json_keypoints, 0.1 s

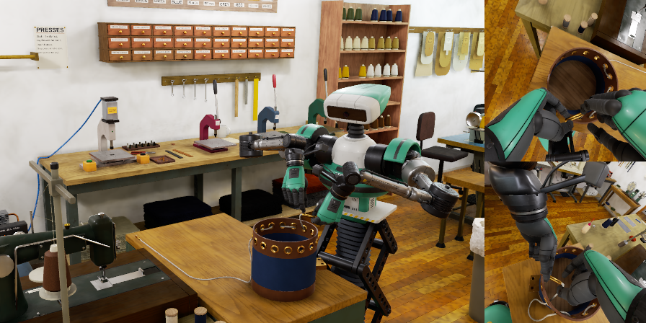R 481 59 1128, -24 12 -96, 90 39 -17, 8, tips 14 30 125, 15 63 126, 7 44 74, -10 41 66, -22 39 60. L 470 95 1098, -45 -70 -55, -64 -17 75, 0, tips 17 -38 124, 17 -57 125, 7 -45 63, -10 -43 56, -22 -42 51. Base. Camera 1875 933 1708, -75 -61 -25, -64 77 2
{"right": {"points": [509.8, 43.7, 1243.8, 468.5, 53.0, 1130.7, 494.2, 64.2, 1125.8], "thumb": [14.5, 30.2, 124.8], "index": [15.5, 63.3, 125.7], "middle": [6.6, 44.1, 73.8], "ring": [-9.8, 40.7, 65.6], "little": [-21.5, 39.4, 59.7]}, "left": {"points": [524.6, 179.9, 1163.6, 463.7, 93.7, 1105.6, 476.4, 97.2, 1090.6], "thumb": [16.8, -37.7, 123.8], "index": [16.5, -56.5, 125.2], "middle": [6.5, -45.3, 63.0], "ring": [-10.2, -42.8, 56.2], "little": [-21.9, -41.6, 51.2]}, "base": [0.0, 0.0, 0.000]}

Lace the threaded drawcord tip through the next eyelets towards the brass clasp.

{"right": {"points": [510.4, 43.1, 1231.9, 467.6, 54.9, 1119.5, 493.7, 65.5, 1114.4], "thumb": [14.7, 30.7, 125.1], "index": [14.6, 63.4, 125.7], "middle": [5.7, 44.0, 72.9], "ring": [-9.8, 40.8, 65.5], "little": [-21.2, 39.4, 59.2]}, "left": {"points": [519.0, 182.8, 1163.7, 461.7, 93.8, 1106.4, 474.0, 97.9, 1091.2], "thumb": [18.5, -48.7, 119.8], "index": [17.3, -45.5, 121.6], "middle": [6.5, -44.7, 63.2], "ring": [-10.4, -43.1, 56.1], "little": [-21.4, -41.3, 51.2]}, "base": [-0.1, -0.1, 0.000]}
